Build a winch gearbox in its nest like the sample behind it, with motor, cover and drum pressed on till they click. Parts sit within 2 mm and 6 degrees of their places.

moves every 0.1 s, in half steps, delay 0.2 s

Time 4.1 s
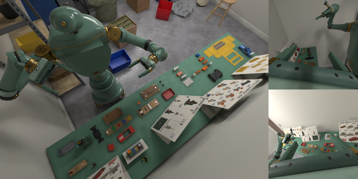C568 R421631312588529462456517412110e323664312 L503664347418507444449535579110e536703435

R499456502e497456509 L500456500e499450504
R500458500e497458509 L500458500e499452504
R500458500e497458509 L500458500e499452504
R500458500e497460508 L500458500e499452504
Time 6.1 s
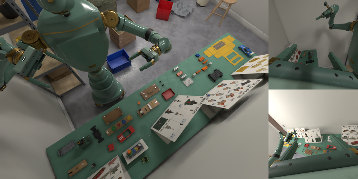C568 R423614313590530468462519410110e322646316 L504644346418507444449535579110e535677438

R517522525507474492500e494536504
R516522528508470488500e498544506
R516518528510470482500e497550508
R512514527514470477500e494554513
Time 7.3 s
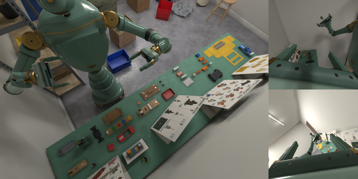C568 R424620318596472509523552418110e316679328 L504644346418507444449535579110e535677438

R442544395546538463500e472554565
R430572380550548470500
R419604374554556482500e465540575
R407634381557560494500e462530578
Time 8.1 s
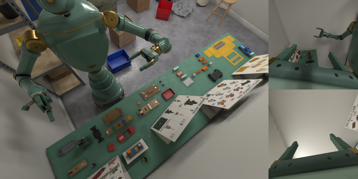C568 R389664275558476422494594466110e302696359 L504644346418507444449535579110e535677438

R348730509569554552500e463488579
R335718540570550557500e468482572
R337680560571548547500e476484560
R353634567569548527500e486490544
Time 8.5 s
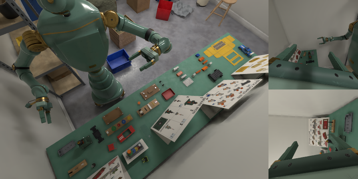C568 R358711276522533408458588522110e294693377 L504644346418507444449535579110e535677438

R375598572563546514500e493494534
R392578578558540511500e494496530
R405562584554534509500e495496528
R418550589552530509500e496496524
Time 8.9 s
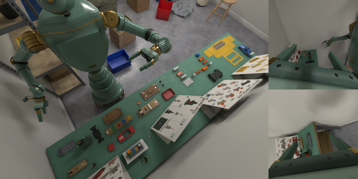C568 R330735292488572432461560570110e291691386 L504644346418507444449535579110e535677438

R431536587548524507500e497496522
R441526582544520506500e498496520
R452518575538516506500e496494518
R461512567534512505500e496492513
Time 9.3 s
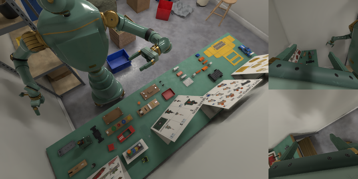C568 R316743308476589460472533590110e290690390 L504644346418507444449535579110e535677438

R468506559528508503500e498494512
R474502548524506504500e498496512
R479500537518504502500e497496508
R485500527515504501500e499498504
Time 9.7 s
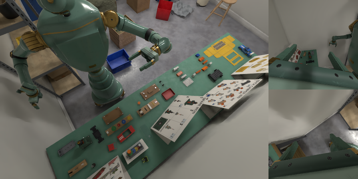C568 R307745324470594486478508597110e289688395 L504644346418507444449535579110e535677438

R490500518510502501500
R495498509
hold
hold
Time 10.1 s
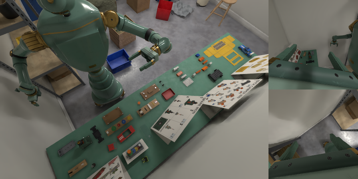C568 R305745328470595494479500598110e289687396 L504644346418507444449535579110e535677438

hold
B502499502
B505498505
R501500498 B509497509
B513495513
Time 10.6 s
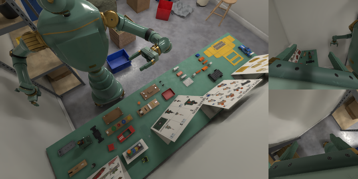C568 R305745327470595493479500598110e289687394 L504644346418507443449535578110e535677438

B518493518
B522492521
B525490524
B528489528
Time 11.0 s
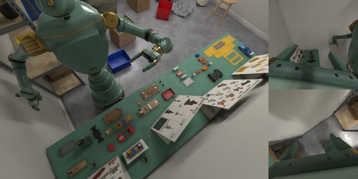C568 R310745316470595492475500597110e290687386 L507644344420507440445535576110e535677437

B531489531
B533488532
B535487534
B536487535
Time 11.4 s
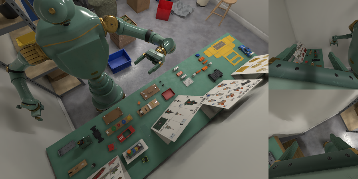C568 R322745293471595489466500594110e296687358 L516644339427507433438535571110e534677434

B536487536
B536487536
B536487535
B535487534
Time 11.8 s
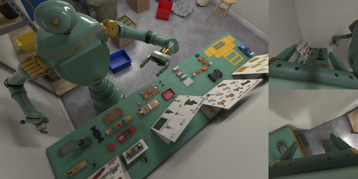C568 R337745268472595486456500590110e305687330 L526644335434507425431535564110e534677432

B533487533
B530488530
B528490527
B525491525
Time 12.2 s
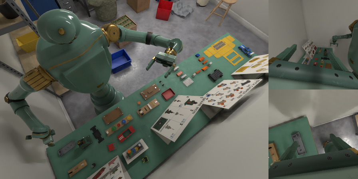C568 R354745247474595484447500585110e316687306 L535644332442507419425534557110e533677429

B522492522
B518493517
B514494513
B510496510
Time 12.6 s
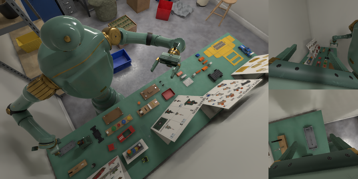C568 R366745234475595482442500582110e325687291 L541644330447507416422534552110e534677427

hold
hold
hold
hold
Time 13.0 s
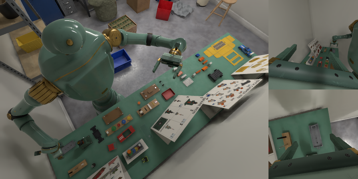C568 R370745231475595482441500580110e327687286 L543644330448507415421534551110e534677427

hold
hold
hold
hold
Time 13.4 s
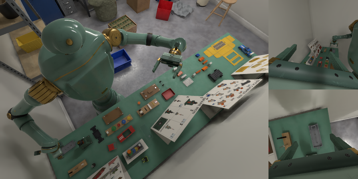C568 R370745231475595482441500580110e327687287 L543644330448507415421535551110e534677427

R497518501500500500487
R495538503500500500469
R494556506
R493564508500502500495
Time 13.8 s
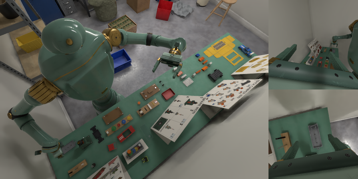C568 R369749232475595482441500581079e328689288 L543644330448507415421535551110e534677427

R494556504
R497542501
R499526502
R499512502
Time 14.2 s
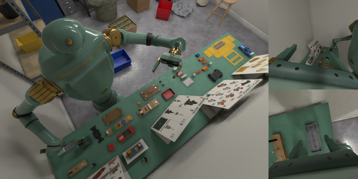C568 R368761233475595482441500581074e330692290 L543644330448507415421535551110e534677427

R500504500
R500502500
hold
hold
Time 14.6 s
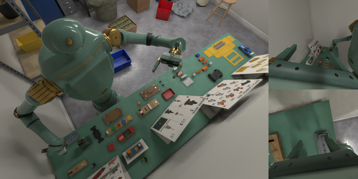C568 R368763233475595482441500581074e330693290 L543644330448507415421535551110e534677427

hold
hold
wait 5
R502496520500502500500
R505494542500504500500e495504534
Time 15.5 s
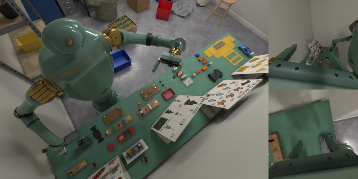C568 R368763233475595482441500581074e330693290 L543644330448507415421535551110e534677427

R508492564500506500500
R510494571500508500500
R507498561500506500500
R505504544500504500500
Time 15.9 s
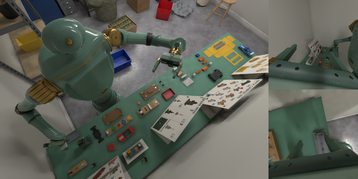C568 R370761244474595483445500583074e329693298 L543644331448507415421535551110e534677427

R503506522
R501508509
hold
hold
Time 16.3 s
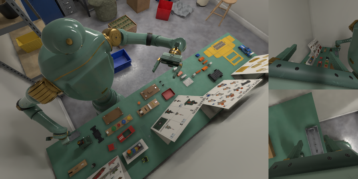C568 R371762250474595483446500584074e329694302 L543644330448507415421535551110e534677427

R499500497
hold
R500500500
hold
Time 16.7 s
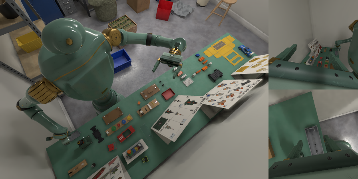C568 R370763250474595483446500584074e329694302 L543644330448507415421535551110e534677427

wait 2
R500520500500496500500
R502540501500494500489
R504548499
R503542499500498500500
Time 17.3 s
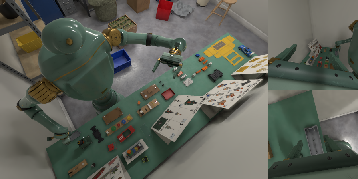C568 R371767250474595483444500583063e330694302 L543644330448507415421535551110e534677427

R500526500
R500510500
hold
hold
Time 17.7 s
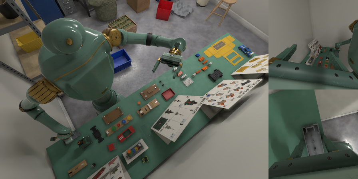C568 R371773250474595482443500582063e331696301 L543644330448507415421535551110e534677427

R499500502501500498477
hold
R501500498498500499500
R501500498
hold
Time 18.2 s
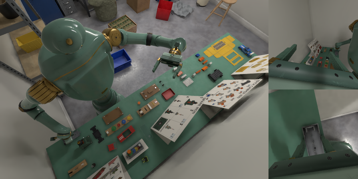C568 R371773250475595483443500582053e331696301 L543644330448507415421535551110e534677427

hold
R500488500
R500476500
R499468502e493494508
